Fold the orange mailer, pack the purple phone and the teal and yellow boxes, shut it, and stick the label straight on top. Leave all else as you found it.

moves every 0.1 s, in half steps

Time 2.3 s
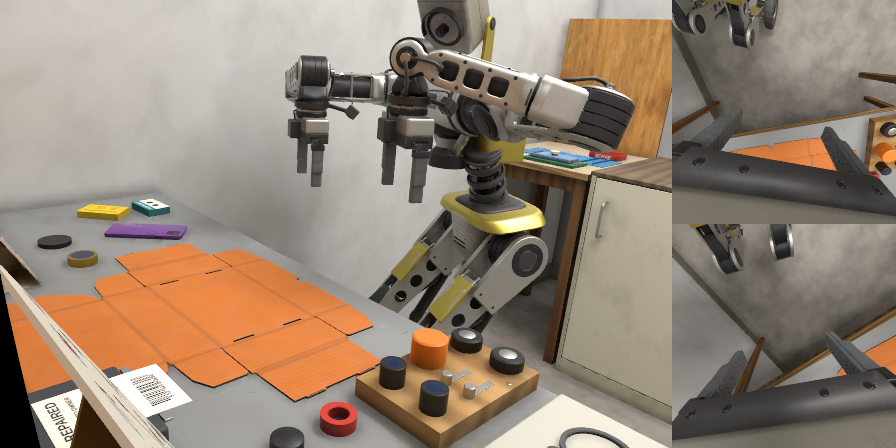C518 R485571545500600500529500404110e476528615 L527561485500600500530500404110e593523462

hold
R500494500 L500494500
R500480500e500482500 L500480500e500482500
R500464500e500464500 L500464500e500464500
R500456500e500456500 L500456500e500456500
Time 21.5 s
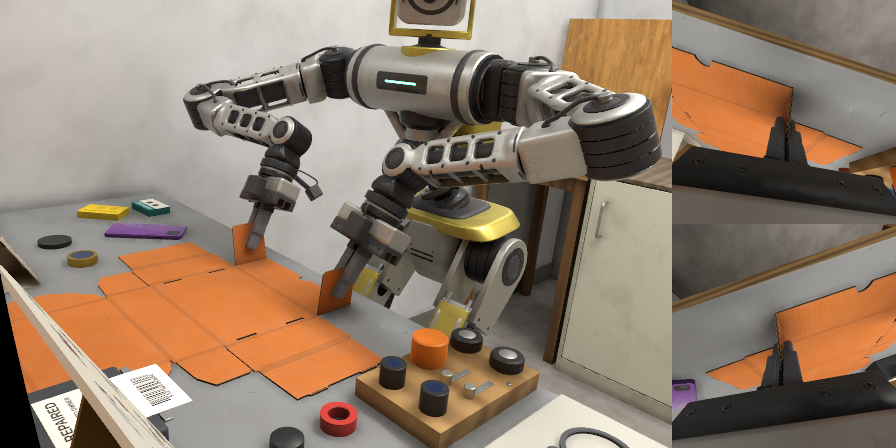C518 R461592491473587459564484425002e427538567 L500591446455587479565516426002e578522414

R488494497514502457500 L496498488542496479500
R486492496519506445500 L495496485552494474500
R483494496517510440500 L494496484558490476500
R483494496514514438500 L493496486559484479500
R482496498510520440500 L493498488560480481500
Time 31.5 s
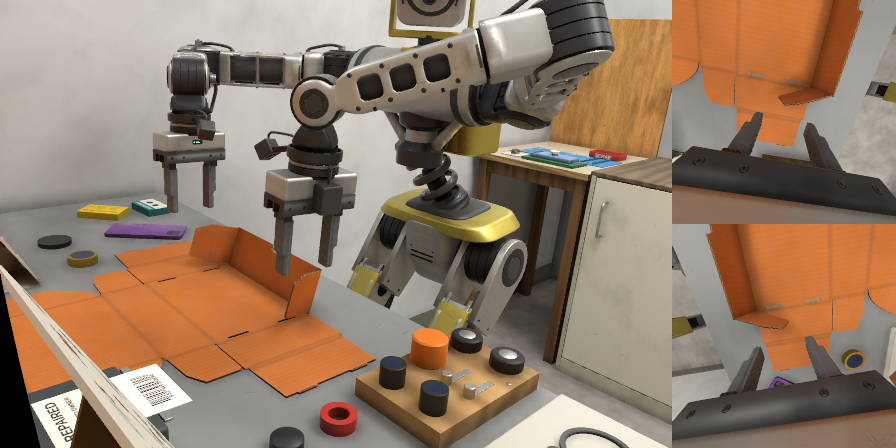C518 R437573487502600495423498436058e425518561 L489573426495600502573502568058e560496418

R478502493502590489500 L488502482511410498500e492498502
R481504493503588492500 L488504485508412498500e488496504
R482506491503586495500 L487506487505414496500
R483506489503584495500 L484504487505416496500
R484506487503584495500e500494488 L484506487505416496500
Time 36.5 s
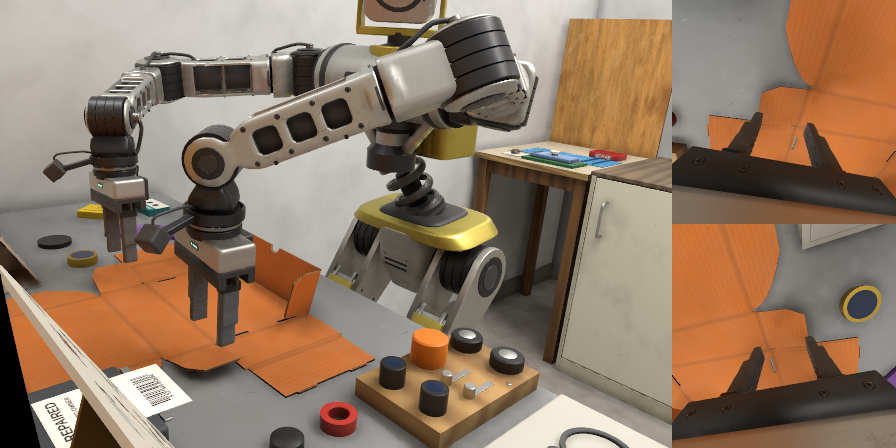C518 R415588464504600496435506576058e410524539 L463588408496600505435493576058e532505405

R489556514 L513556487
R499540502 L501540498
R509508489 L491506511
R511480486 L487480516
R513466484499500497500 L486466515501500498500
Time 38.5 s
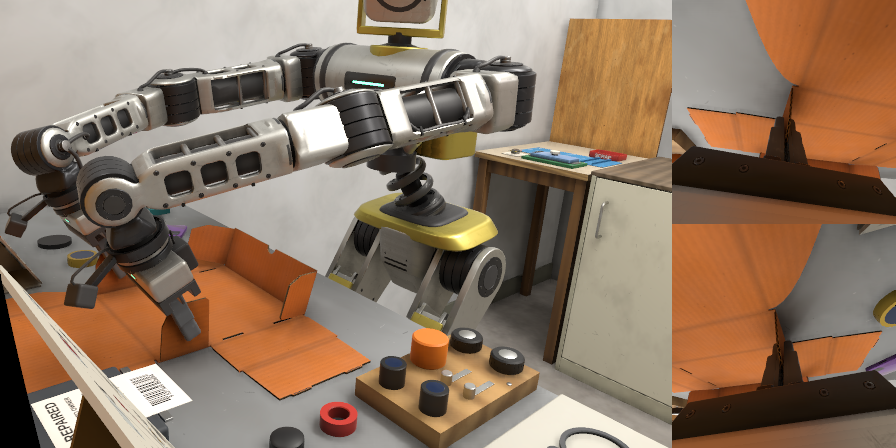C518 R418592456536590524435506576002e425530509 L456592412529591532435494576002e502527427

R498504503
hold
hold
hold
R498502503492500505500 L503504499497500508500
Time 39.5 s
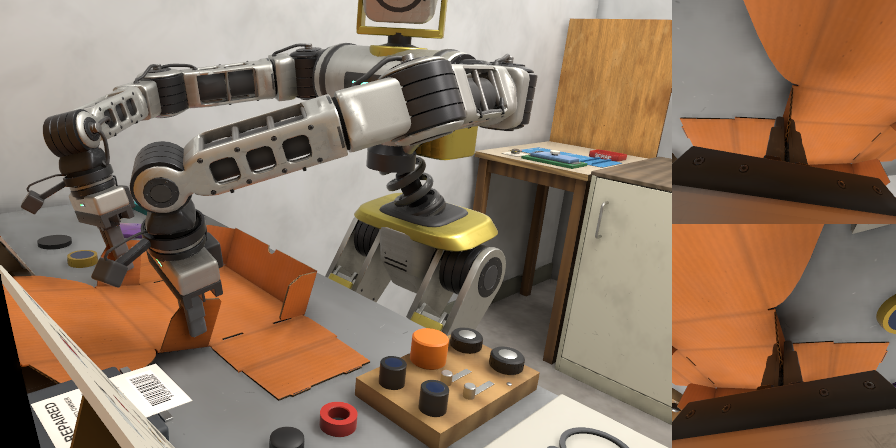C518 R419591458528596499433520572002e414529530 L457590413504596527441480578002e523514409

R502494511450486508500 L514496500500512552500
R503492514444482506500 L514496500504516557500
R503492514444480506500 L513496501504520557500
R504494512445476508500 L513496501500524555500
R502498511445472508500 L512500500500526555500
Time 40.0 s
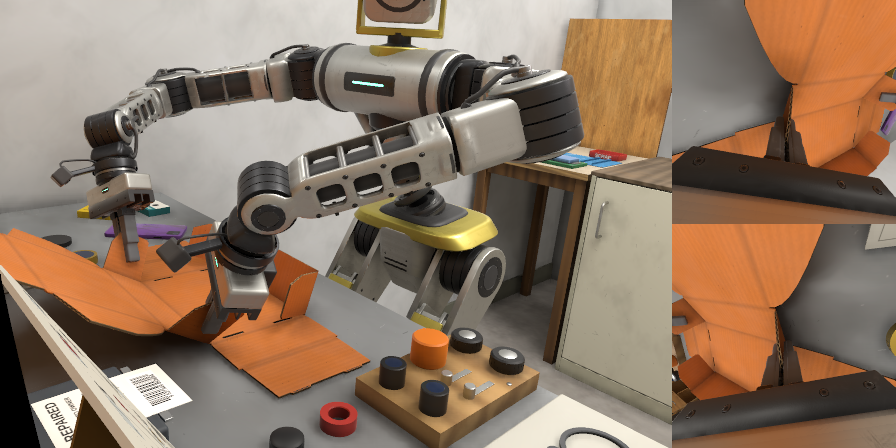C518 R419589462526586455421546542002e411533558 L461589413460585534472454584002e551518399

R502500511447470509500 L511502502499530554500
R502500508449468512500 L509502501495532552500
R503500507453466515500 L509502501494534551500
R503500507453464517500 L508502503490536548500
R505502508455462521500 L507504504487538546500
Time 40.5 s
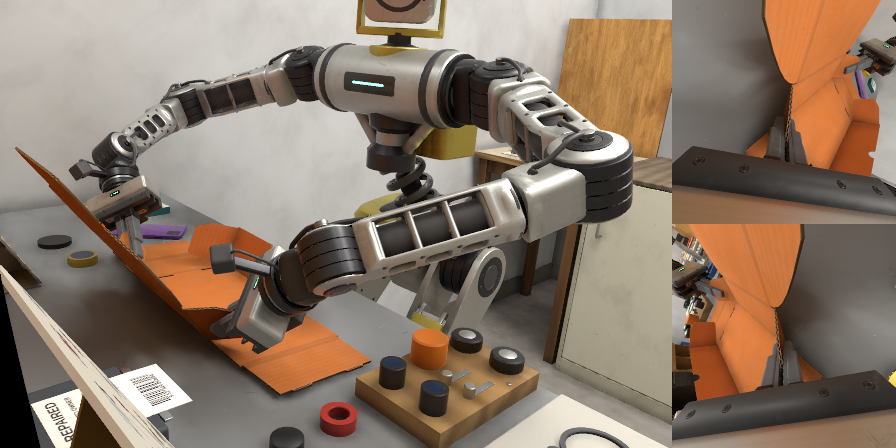C518 R420589465537561430411545492002e415541573 L464589412436560548522455586002e567533400

R506502506458462525500 L507504504482538546500
R505504503461460527500 L507506507479540544500
R505504503463458528500 L506504506477542540500
R507504504465458532500 L505504508473542538500
R507504504467458536500 L505506508470542535500
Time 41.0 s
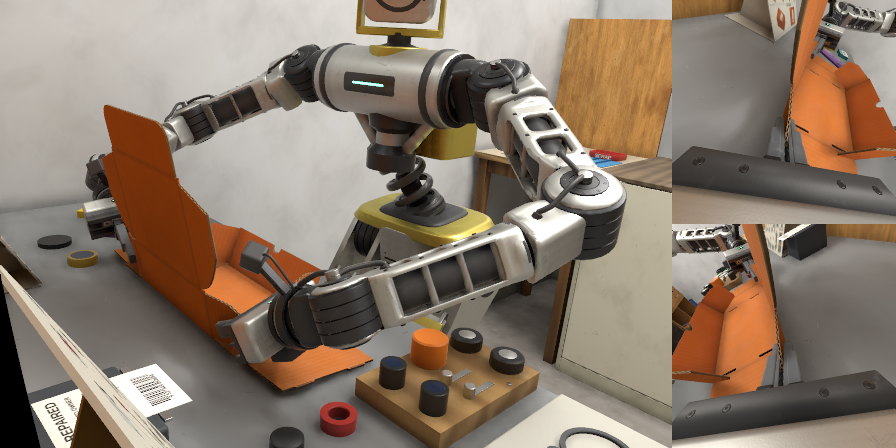C518 R420589467551543426415512448002e419550573 L466589413434543562564489576002e567544403

R508502503471458538500 L503506509467542533500
R508502503474460540500 L503506509463542531500
R508502503476462544500 L503504509460540529500
R509502501478462545500 L502504508457538527500
R509502501481464547500 L501504510455536526500e485484493
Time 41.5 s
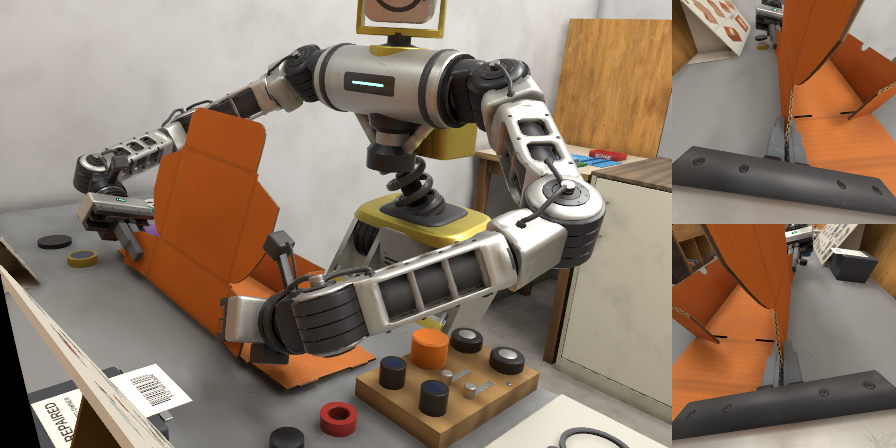C518 R422589468561546435443467424002e419552568 L468589414445545570583533544002e562546404

R509502501482466550500 L502504511452534524500
R512504500483470553500 L504506512450530522500
R512504500483476553500 L504506512449524524500
R512504503483478556500 L504506512449520524500
R512504503485480557500e495478523 L504506512446520525500
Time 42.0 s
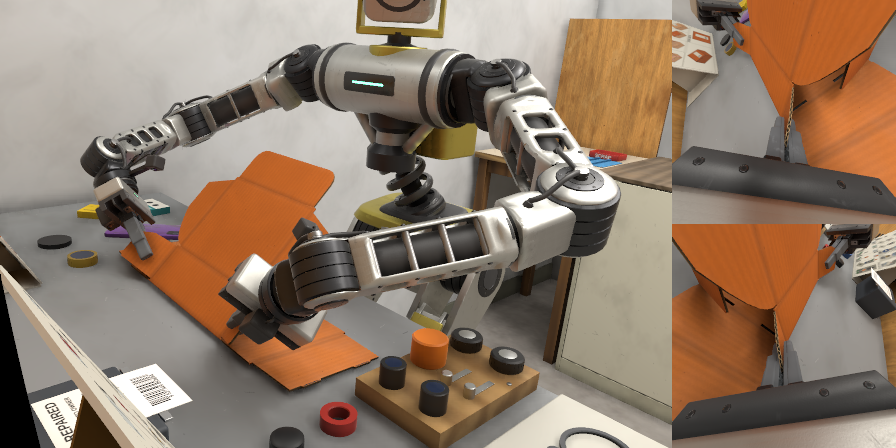C518 R425590469551563441490437423002e418549570 L469590417450562560577564499002e565542403

R509502501487486546500e495480518 L501506510455514518500
R506502499493494522500 L498504506477506509500
R500500496500502496500 L497504501505496496500
R494500494509512468500 L493504496530488483500
R491498492515518450500 L491500492547482475500
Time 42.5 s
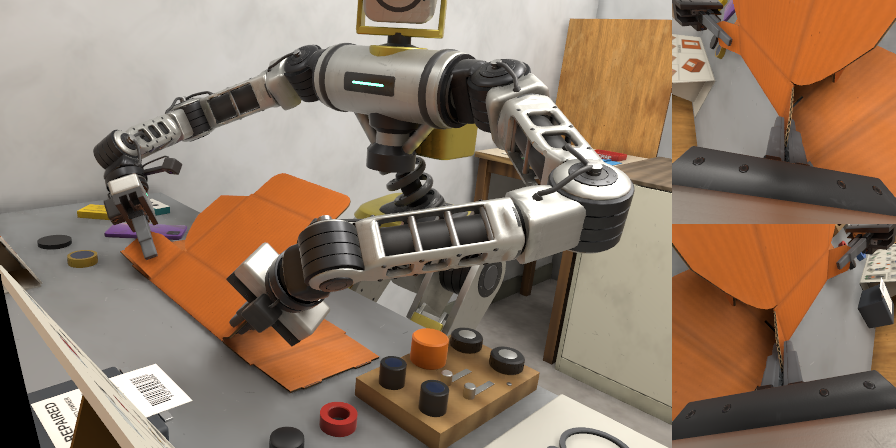C518 R425590469546566441498434425002e418548571 L470590417449565556574567490002e567541403

R490498494519522445500 L489498491552476471500
R491498492520526446500 L490498494550472470500
R493498493522530448500 L492500495547470471500
R493500493525532450500 L492502495545468467500
R493502493529530452500 L489502495543470463500
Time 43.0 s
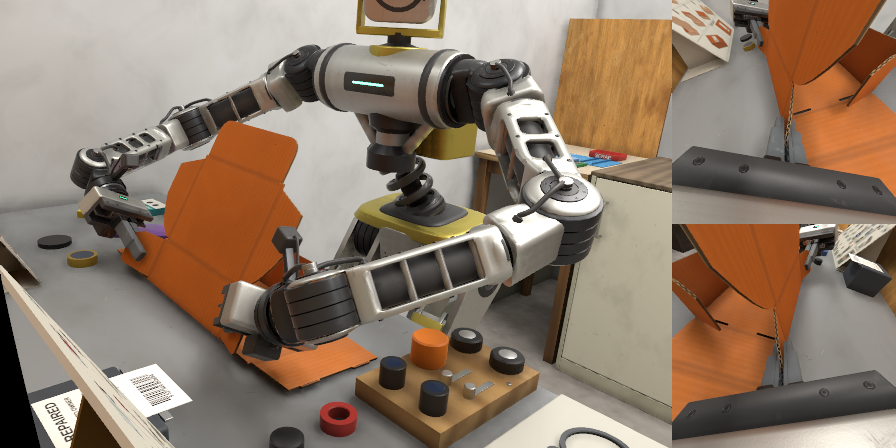C518 R423589468561550438455457421002e418552567 L468589415448549570584543532002e561545404

R492502490533528452500 L487502494540474459500e475494498
R492502490536524454500 L487502494538476456500
R492502490540522457500 L487502494538476453500
R493502488541524458500 L489504495536476452500
R497502491536520466500 L491502496527482458500
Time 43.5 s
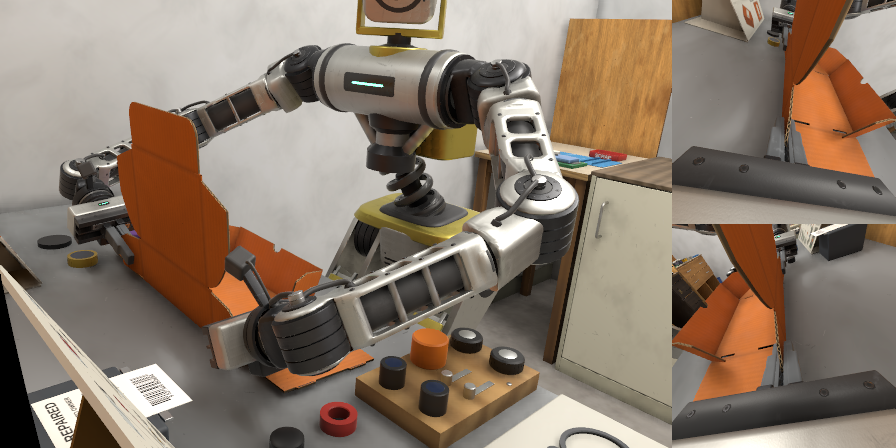C518 R419590466566541437427513433002e418552562 L465590412448540575578487561002e554545404

R499502494521510482500 L493500500512492477500
hold
hold
R504500498502498501538 L498500503499502497538
hold
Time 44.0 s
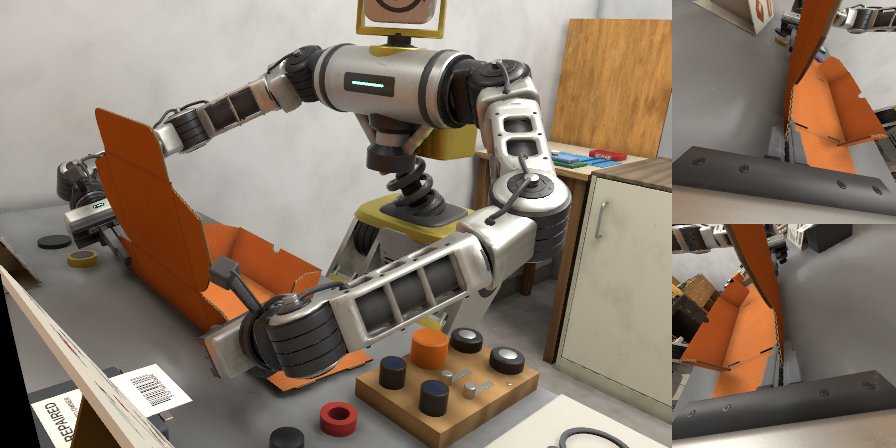C518 R419590465566540437426524437007e418552561 L465590412448540576574477563011e553545404

L498502503
hold
R499502502504498500500 L500500500498500496500
R497502505516494508500 L503500495488504485500
R492502509531490518496 L508500488478510472496
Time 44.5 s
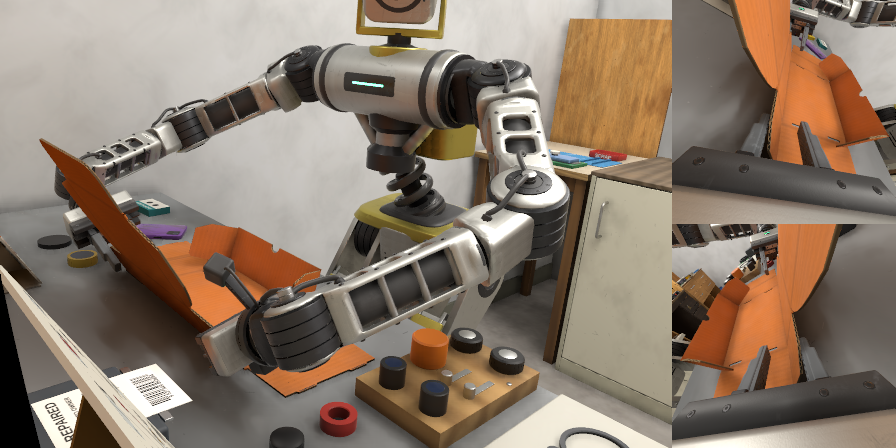C518 R419590466567546441427525437040e417550560 L465590412452546575574475563040e552543403

R486500510540488523500 L509498487473514464500
R485498512540488523463 L508498484471512464461
R490498508526492515500 L505500489481508478500
R496500502 L502500497494504491500
hold
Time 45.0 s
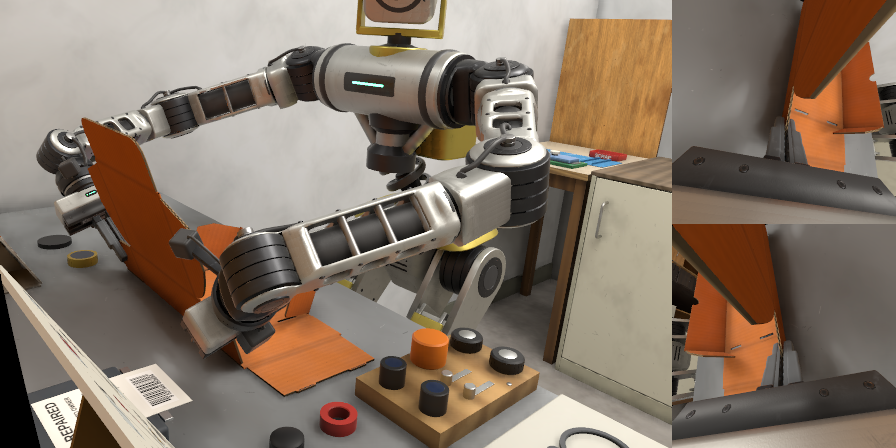C518 R417590467562568461428531438002e413543553 L466590409472568568573469561002e545535402

R499500502502502501500 L503500499497498498500
R504498505507522507500e496482536 L507498504492478495500
R513496509513546513500 L510496511486454489500
R518492512516556515500 L514494516483442486500
R520494510516554513500e498464556 L511494516485444486500e566452490
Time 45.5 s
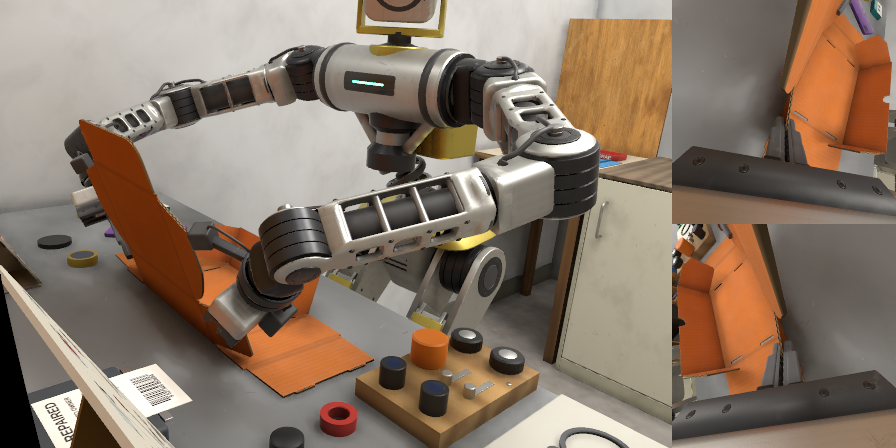C518 R419589469544575451411529464002e413539565 L468589411458575552549471582002e559530400

R517494506514550511500 L508496517487448487500e542450494
R517496504514546511500 L505496518487448487500
R516496501514546511500 L505496518487450487500
R514496500513542509500 L504496517487452487500
R511498498512536508500e494488487 L498498518487452487500
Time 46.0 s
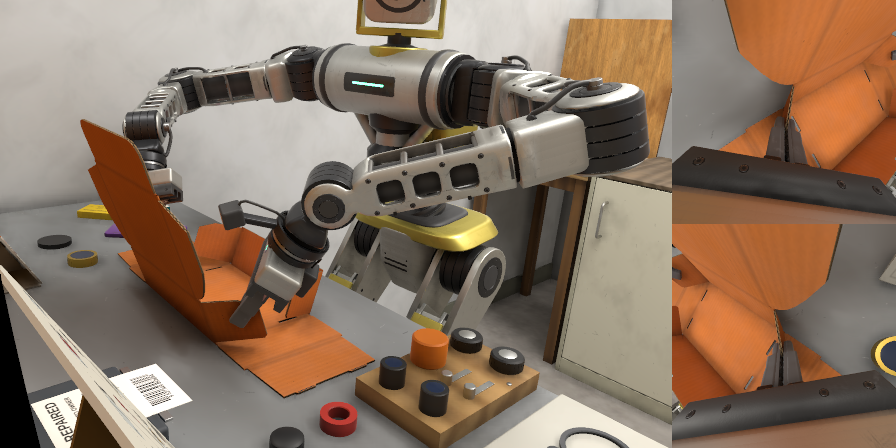C518 R424587470513584447403522511002e412532570 L470587416449584518501479598002e566518399

R511500498509532508500e495494482 L496498517487452487500e472494499
R511498498509530508500e495500478 L496498517486452489500e469520497
R509498497507528507500e496502473 L494500517487444487500e448524500
R508498495506524506500 L488500518484434485500e410514506
R505500496504520505500 L484500521482426484500e383506515
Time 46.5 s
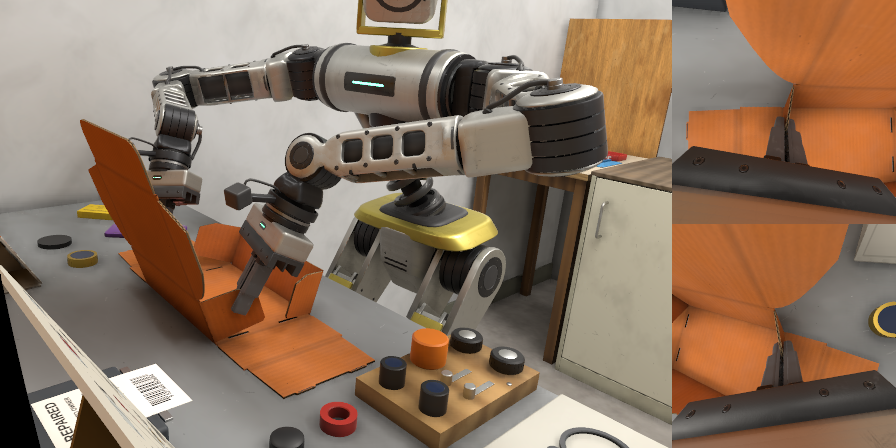C518 R427587469493588452409514540002e411532564 L468587421460590481449495586002e553520399

R502500497502512504500 L477502521479416481500e355504533
L474504519477406480500e343512556
L473504516479412481500e365516565
L478506512482426484500
L487504506489454491500
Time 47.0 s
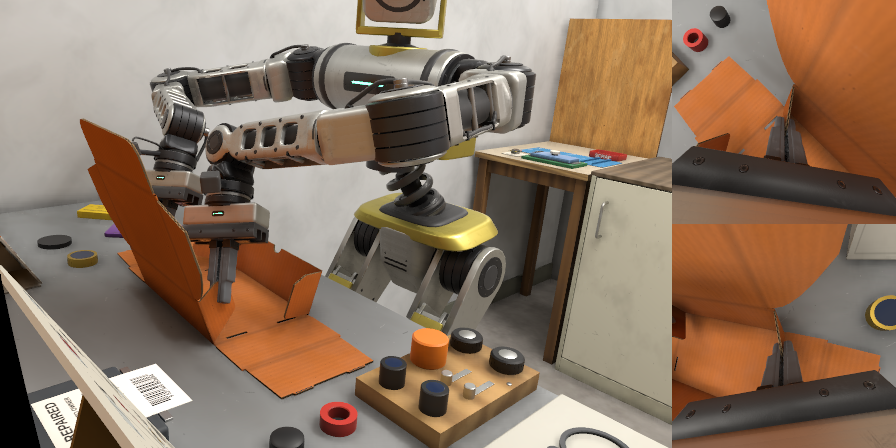C518 R427587469488588454411512545002e411532562 L461587426505585448404519521002e516523414

R500500500503500499500
R510500495508528505500 L512500493508530505500e541500469
R520500487517566514500 L525498487517572514500e604494431
R522500476524588518500 L532498480523594520500e645486422
R519502470528598520500 L530500476526602522500e671486434
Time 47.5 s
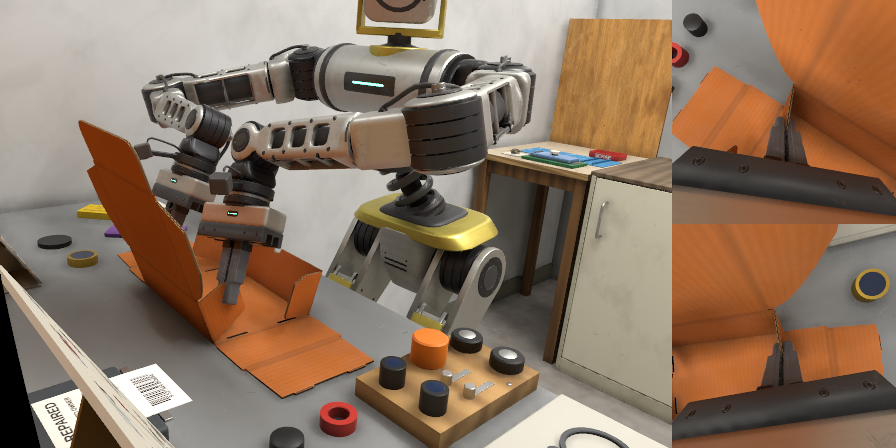C518 R430587466466590473437499577002e412535543 L465587424481589459418509556002e532522404

R517506470526600522500e552488327 L525502476525596521500e666492457
R512508470525594521500e562450345 L520506477521584516500e636496478
R504506479518566516500e550454397 L513504484514558511500e584498495
R501504491507528507500e524480459 L506504494507526504500e534500498
R495500508496480495500 Le504502500
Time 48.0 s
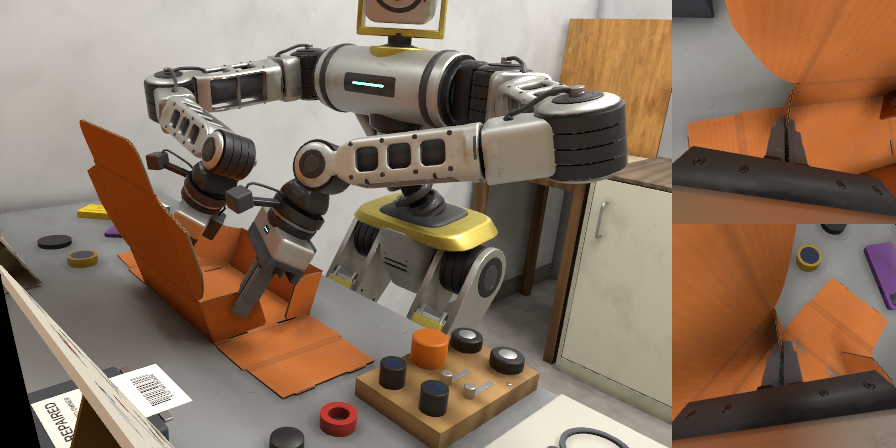C518 R433587459449584519502479598002e424529510 L469587419453588494467488594002e561521399

R492498523485436486500
R488498533479412481500
R484500535476402478500
R481502530478402479500
R480504523481414481500
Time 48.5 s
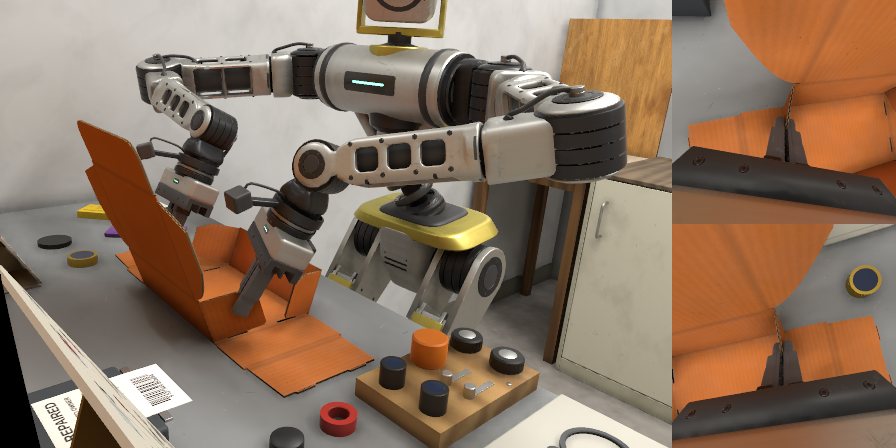C518 R429586467470590467429502571002e410525546 L469587419453588495467488594002e561521399

R485502516485438486500e498490603
R493502507494470494500
hold
R500500500500498500500
hold
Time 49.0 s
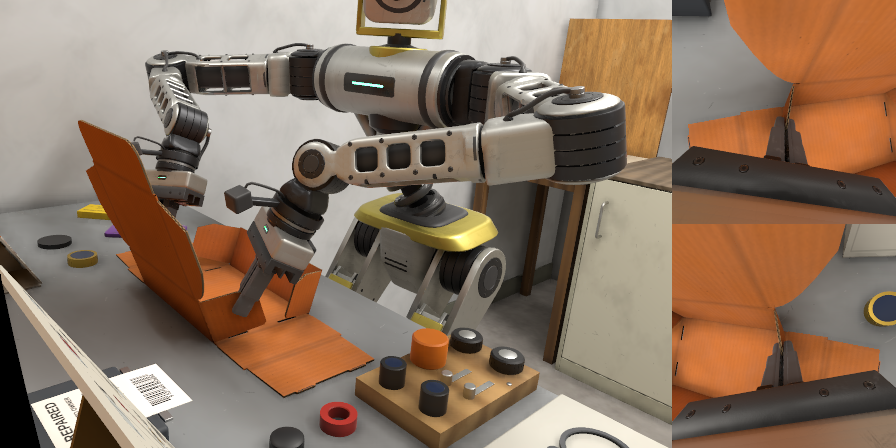C518 R427587469487588455413511548002e409523560 L469587419453588495467488594002e561522399

hold
hold
R501502498500500500528 L500504500500500500528
hold
hold
L498498499
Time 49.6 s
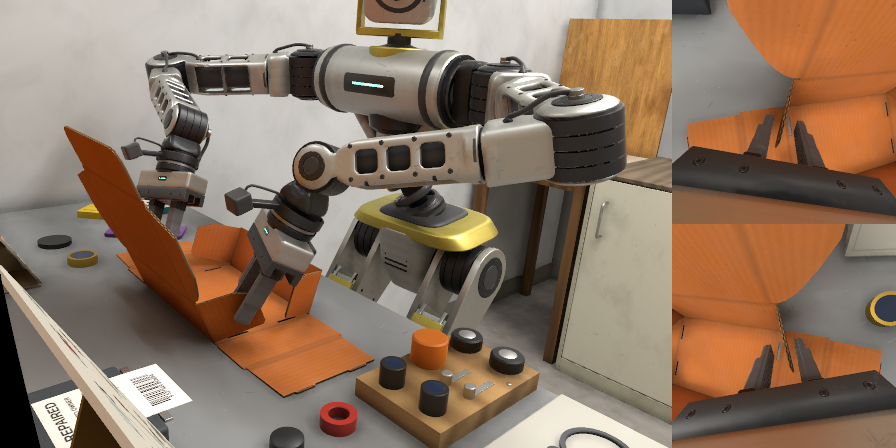C518 R427587468487588455413512548030e409523559 L469587419454588495467488594030e561522399

R501482510500498500503 L508482498500502500503
R505448529501496498500 L529446500500504500500
R506432542503484499503 L543430499498516499503
R502446542508460505500e504480531 L543444497494538494500e546466506
R495470537515438510503e506474535 L537470491490560486503e527472506
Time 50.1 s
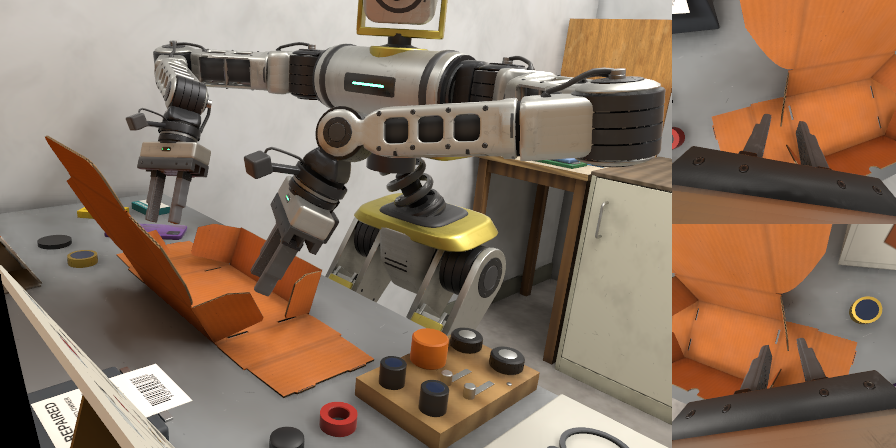C518 R428575476492590456406509534036e410518569 L477575419455589500481491598036e571516399

R492488535520422510500 L533488486487578480500
R490498534521412511504 L531498485484588480504
R488504533522410514500 L530504483483592482500
R487506532518408516505 L528508482482592484505
R488510530514408516500 L527510484482592488500
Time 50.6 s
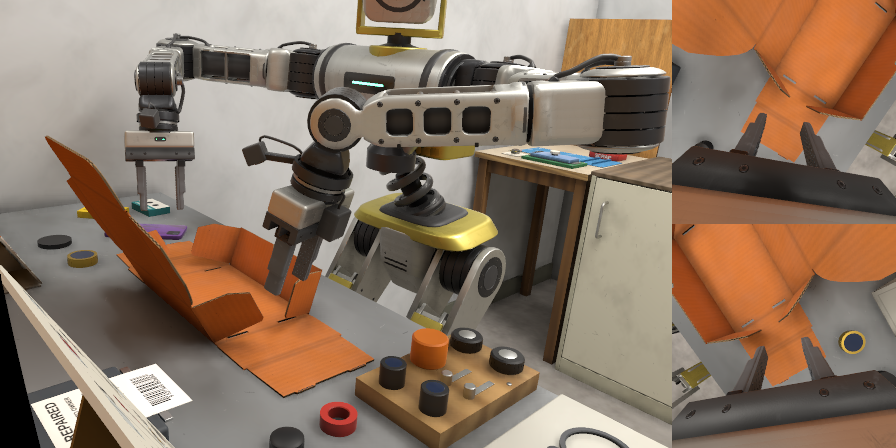C518 R425574486510596476410498456048e411515570 L486574414477596514558502582048e570514399

R487514527509410515507e498494492 L524512485483590494507e488494500
R487516525506412516500 L522516484483590496500
R486516522502412516506 L521518482484588499506
R488520518499412516500 L517520485486586503500
R488522518497414515508 L514522485487586506508
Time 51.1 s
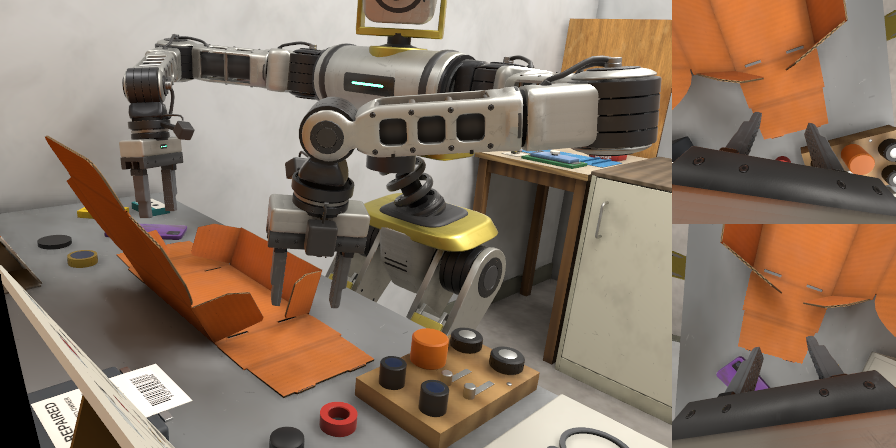C518 R422579492510599489475492404061e411516570 L492579410491599512599508510061e568514399

R489524517494414513500 L514524485488586507500
R490524515495416511507 L513524487488584507507
R490522515495422511500e502500508 L513522487488578507500e508502503
R492516512496438509500 L511516490491562506500
R496508507497462505500 L506508494495538504500
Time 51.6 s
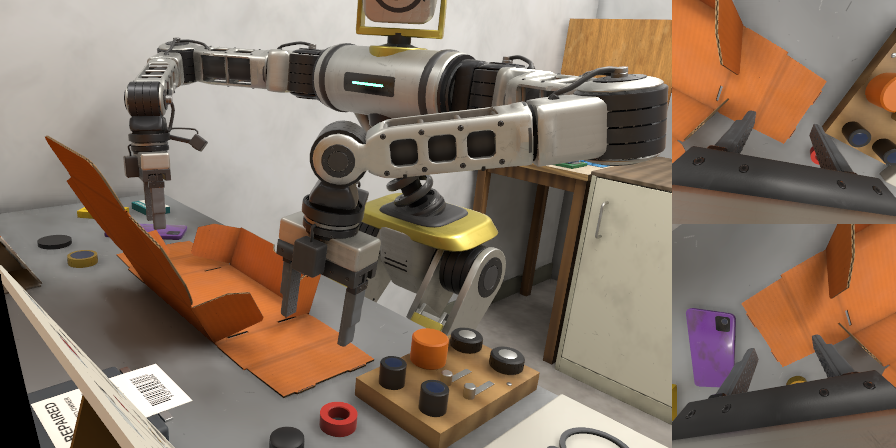C518 R419584496506599491547489412076e411517572 L495585406491599508579512440076e571516399

R498504503499484502500 L503506499499516502500
L500502500500504500500
R500502500
hold
hold
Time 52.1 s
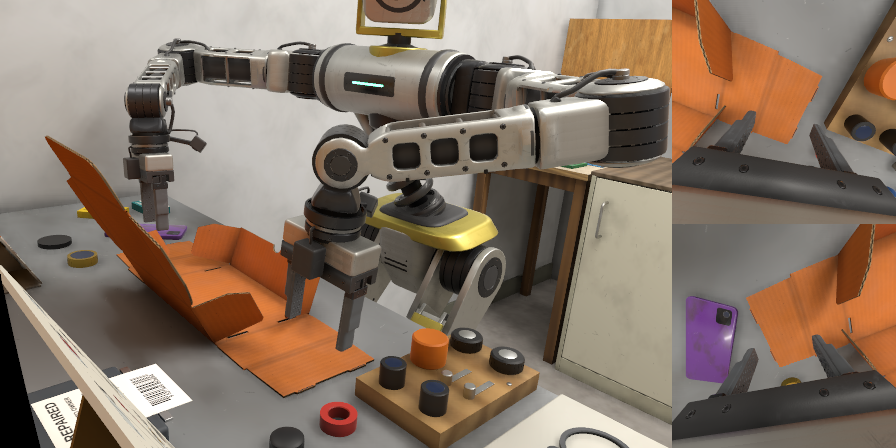C518 R419585497506599491553489416076e411517573 L495585406491599508574512434076e571517399

R503536502 L498536499500502500500
R506568502500502500500 L498568499
R504556500 L497558501
R503526499 L497528501
R503514499 L499514502
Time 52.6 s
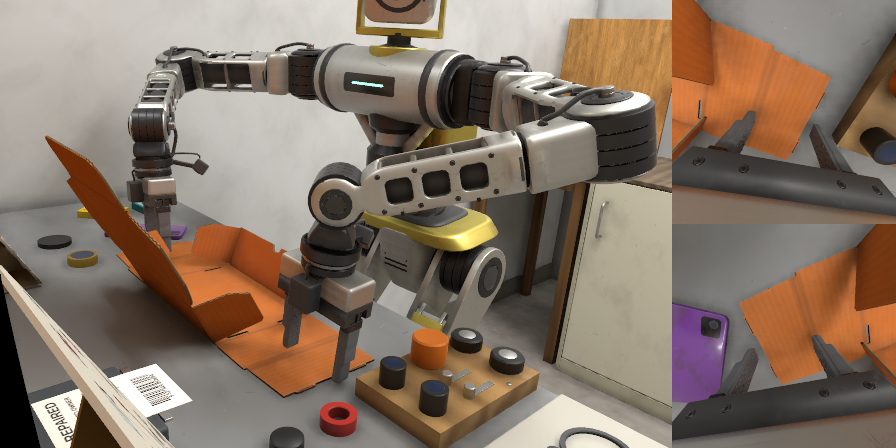C518 R420596497506599491552489415076e411521571 L495596406491599508574512433076e569521399

R502512497 L499512502
R504506493 L494506506
R508502491 L492502509
R508502491 L492502509
R506502494499500497500 L497502505503502499500
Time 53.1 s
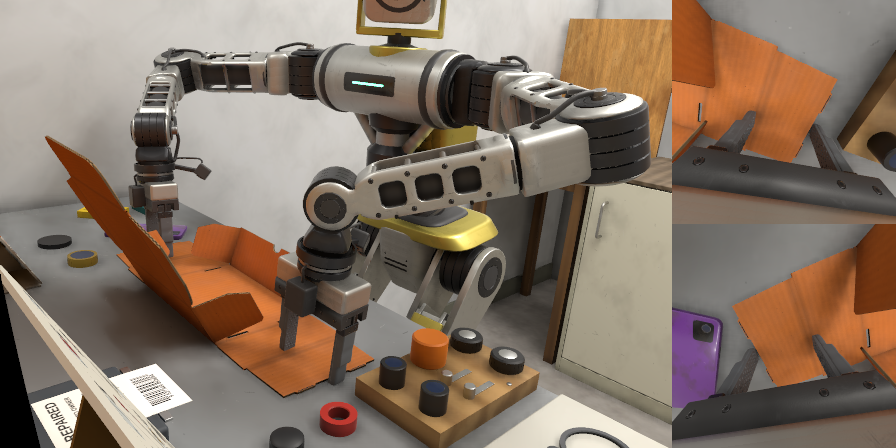C518 R421597496506599491552490415077e411522569 L494597408492599507574511433076e567522399

R502500497505498489500 L498500503510502492500
R501498498512496477500 L499498502520502484500
R501496498517496470500 L499496502526504479500
R504494498517494470500 L500494504527508477500
R506492499517484473500 L500492507523516479500
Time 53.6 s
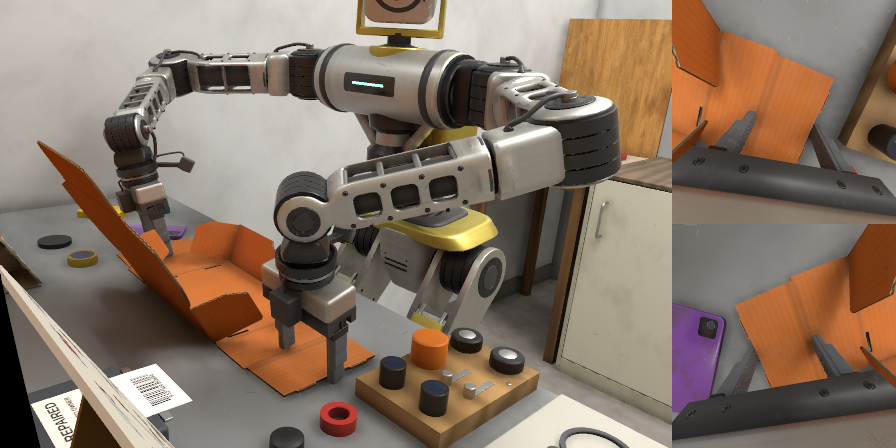C518 R421597496523597502553490416076e410523563 L494597408506597522573511433076e558523399

R509492501515474476500 L502492508519524481500
R509490504510468485500 L505490508513532487500
R508488505503468495500e499490480 L505488508505534496500
R506486502490478508500 L504486505494524510500
R506484499481488519489 L501484506486510522489
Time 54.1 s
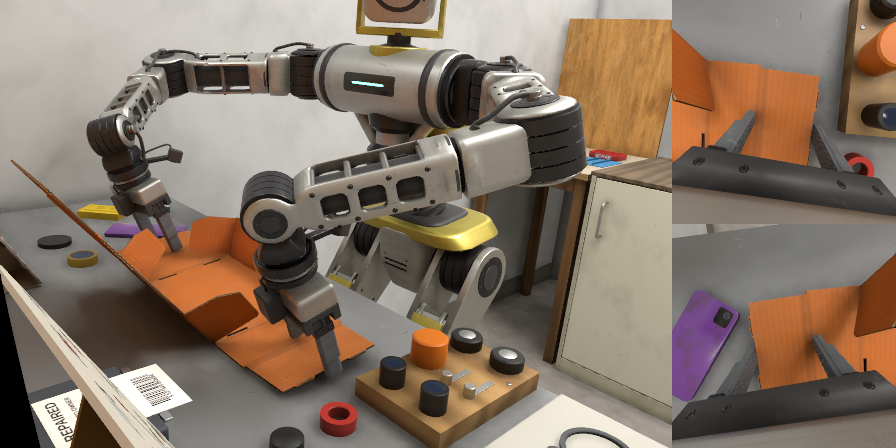C518 R423594497531594517571489431077e409522557 L495594409523594527554511417077e552522399

R504478498476498523500 L498478503483500530500e555476495
R502476497472506522476 L497478501482494531482
R499478497472512522500 L497478498481490530500
R502478494475514520486 L493478503484486528486
R499474494485516512500 L496474500491482518500
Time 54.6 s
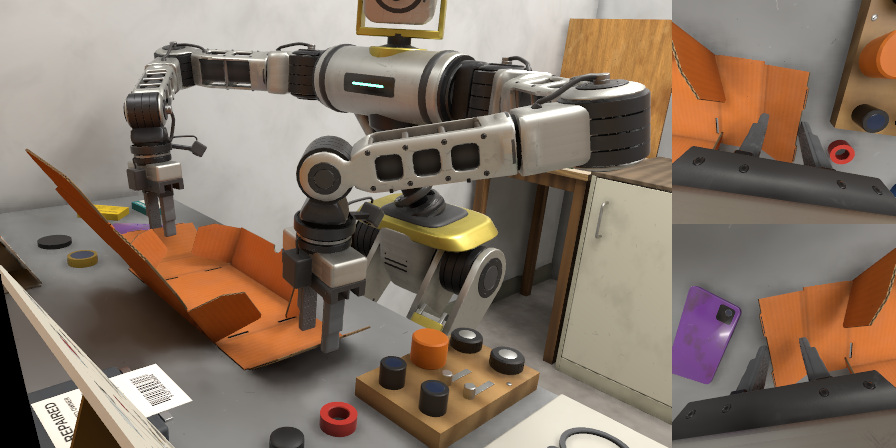C518 R422588497509599495569490428041e411519570 L496588408496599510557510419041e568518399

R502474494493516503500 L494474501498484506500
R504474491497510501500 L491474506501490503500
R506474490 L489474510
R507482493 L493482507
hold
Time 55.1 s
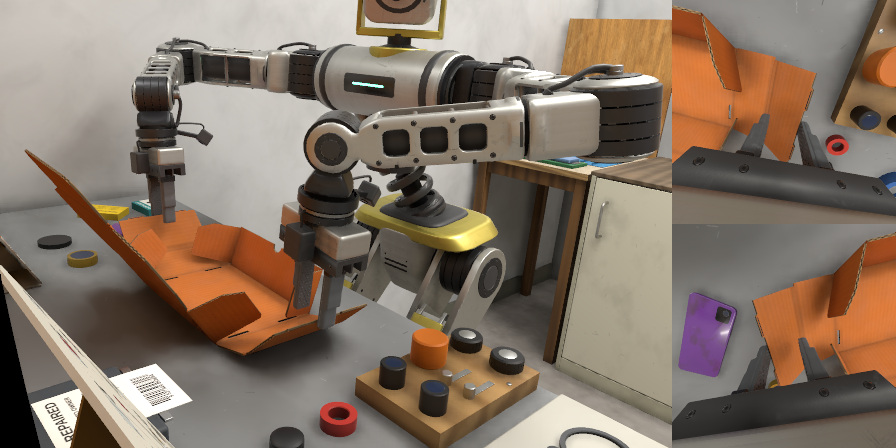C518 R423582495507599492564489424040e411517571 L494582409493599508563511423040e569516399

hold
L500500500
R502496497 L498496503
R511476486 L489476514
R524454470e494476468 L476454530
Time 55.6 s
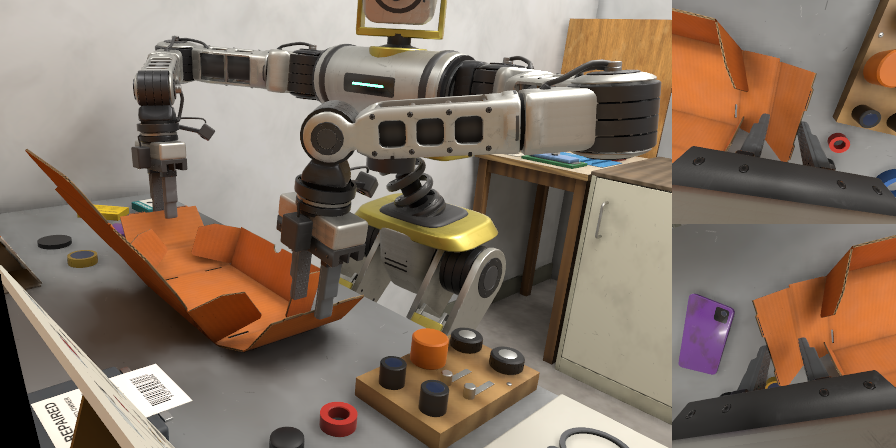C518 R425578493507599492564489424040e411516570 L492578412493599508563511424040e568515399

R534446458 L466446542
R541450451 L459450549
R547462445 L452462557
R551474440498500496500 L449474560503500502500
R548484440488500490500 L452484557512500510500
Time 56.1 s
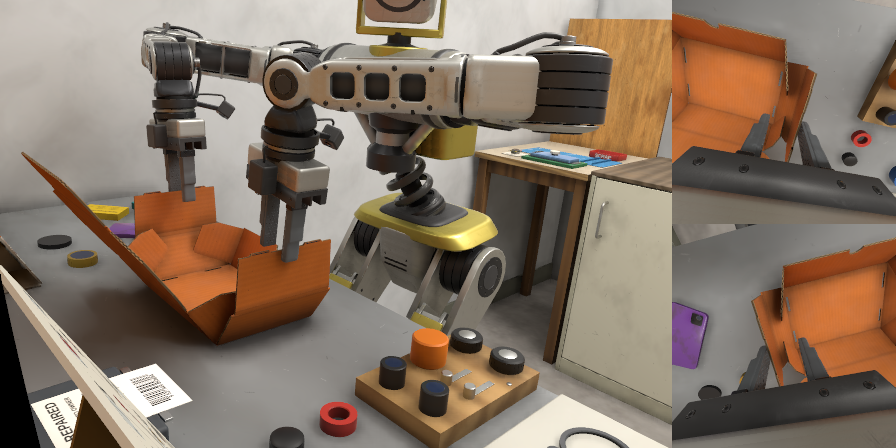C518 R437567478508599490564487424040e409510554 L480567426491599510563513424040e555510399

R545494445478500483500 L454492553521500516500e483504501
R542504449479500481500e499516487 L456504553522500517500
R541512451482500484500e499512483 L459512549520500517500
R539516454484500487500 L462516544516500515500
R530516465489500491500 L471514534511500509500
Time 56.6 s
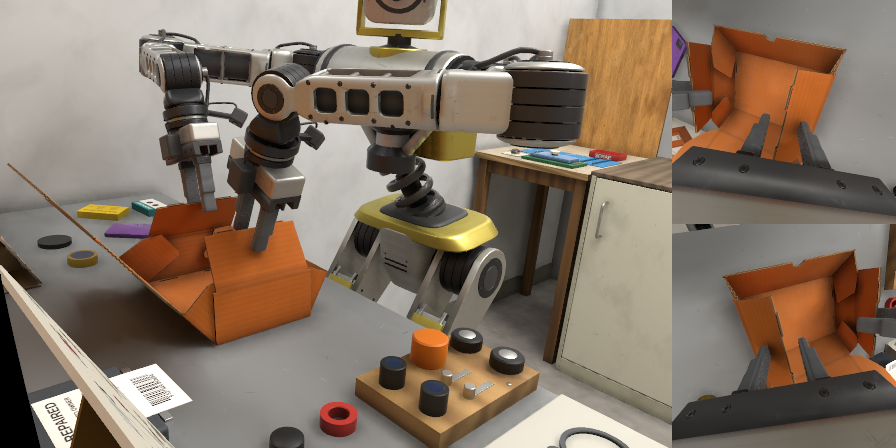C518 R448569465522594474560466428040e409514547 L469569440477594527560535428040e550514399

R496502502500500500500 L503502495498500499500
R462490544511500509500 L539490451489500491500
R444490569514500511500 L560492429486500489500
R439496573512500510495 L563494424486500489503
R440488571509500508500 L558478433490496489500
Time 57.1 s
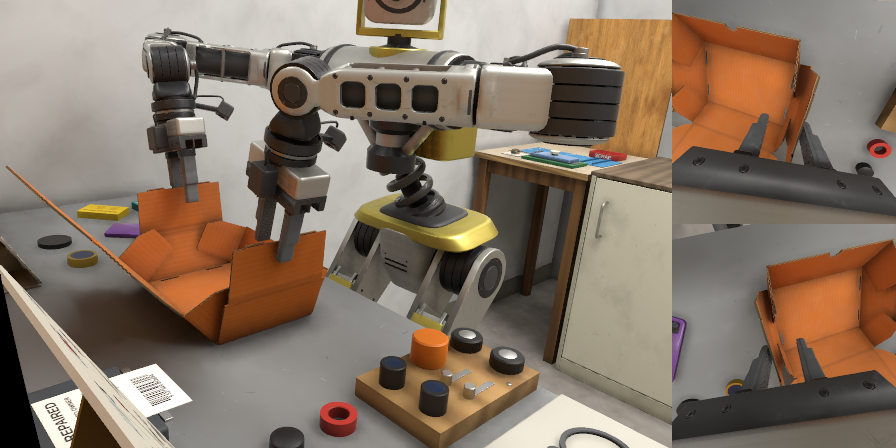C518 R438567477516597481562475425035e409513557 L479567427484597519562524425043e558512399

R441478569506500506488 L546462447495486492511e544480502
R444476569505500503500 L524468470501466491500e522480502
R444484569502500501495 L503482495505444489513e499484502
R444506564 L492492509506430487500e484484502
R450524558 L487498516506424487514
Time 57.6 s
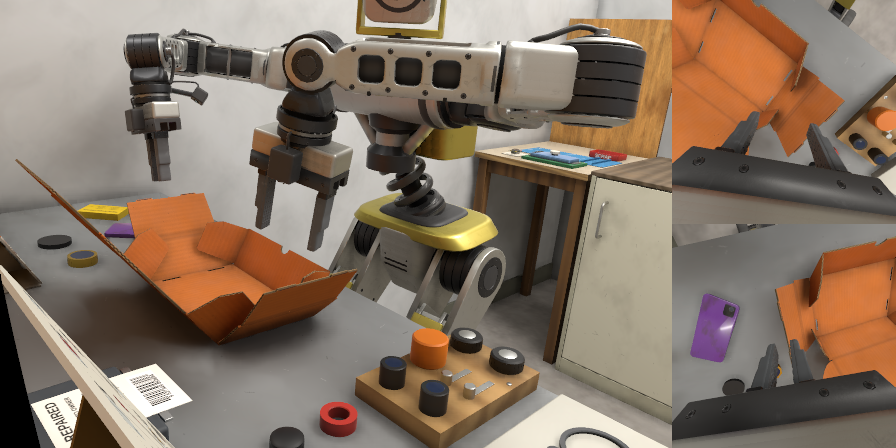C518 R421565497513598483563479425018e413513577 L484561421488598514591517463079e562508399

R470522535 L487504516506422487500
R490508512 L489508514508422488513
L490512512508422488500
L489514514506422487511
L488518511505428489500e480492501
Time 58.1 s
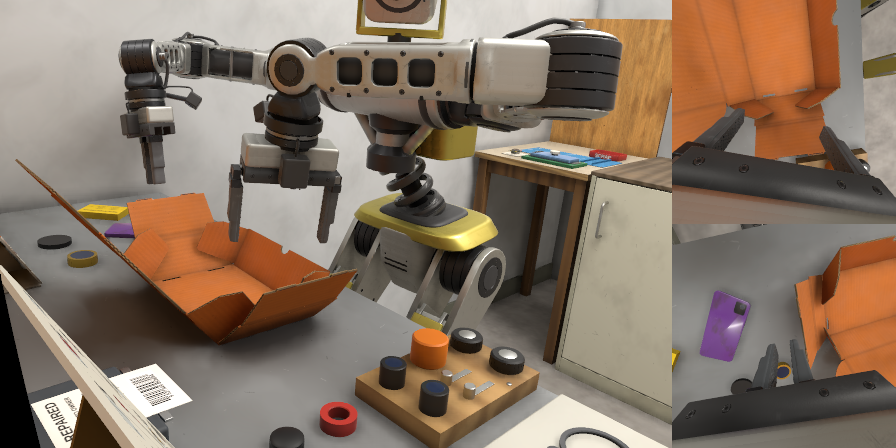C518 R419567501513598484563479425018e415515582 L481564425490599511593505535105e557506400

L492524509505436492505e484494502
L496538507503452495500
L497548505502472497500
L498538503501486498500
L498518499501492498500
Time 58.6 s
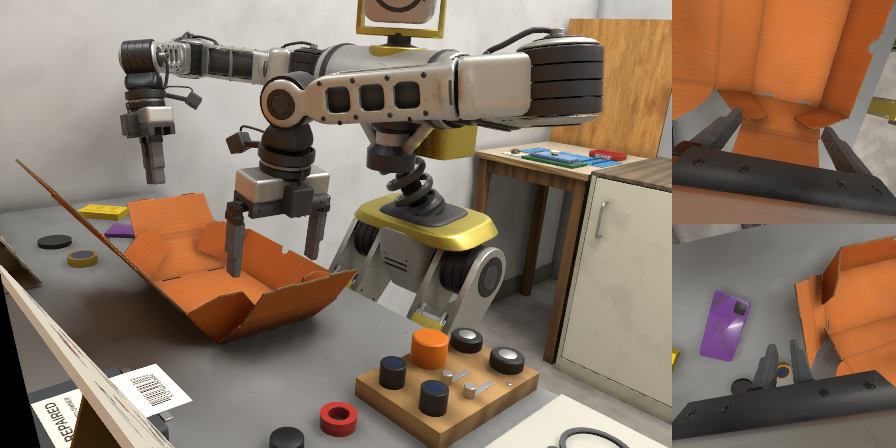C518 R419567500513598484563479425018e414514582 L480573427491599511577500563110e553508400

L500506500
hold
hold
hold
R511538498 L500512493499498502496
R520570494500502500500 L499524487498496503500
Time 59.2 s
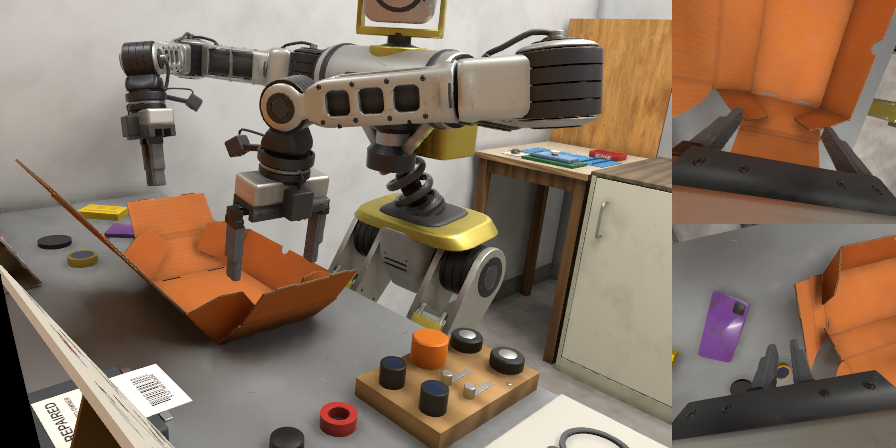C518 R420570500513598484563479425018e414515581 L480575426491599511576500564106e553509399

R517550492 L499528490
R509514494 L499522497
R506498494 L501514503497500501500
R504496493 L499512509497500501486
R504496493 L498514511
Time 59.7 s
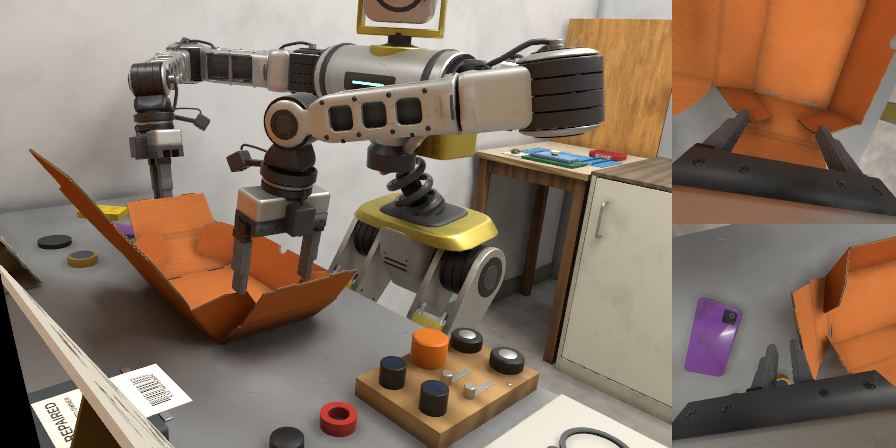C518 R422576499513598484562479424018e414517579 L480579425489599508575503566093e554511399

R504496493499500497500 L497514512501502503484
R504496493 L497518515
R504496493 L497518512500500500484
R504498493 L497522515501502498500
R506496490498500499500e498494492 L497522512501502498485
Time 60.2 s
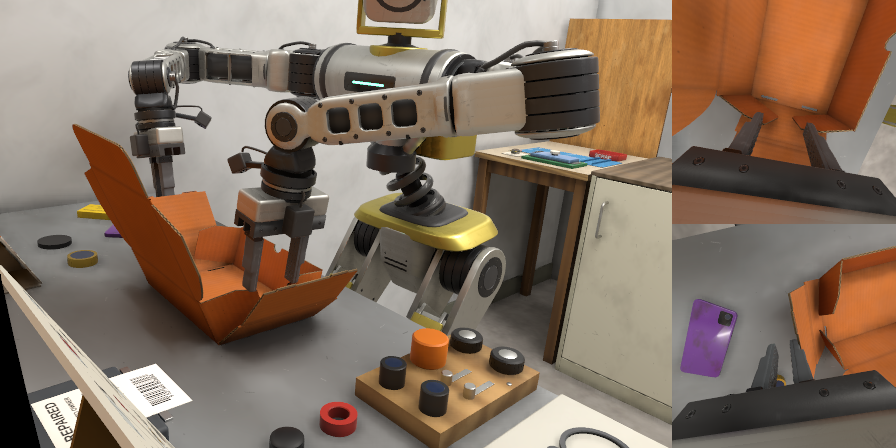C518 R424575497514598483562478424018e413517578 L479580427487599507576506565057e552511399

R521486471495500497500e494488480 L499528513504502498500
R539474451493500496530 L497524512504504498488
R548478440 L497530512506504494500
R551486435498500499522 L496526509507504493492
R552504434 L500526507
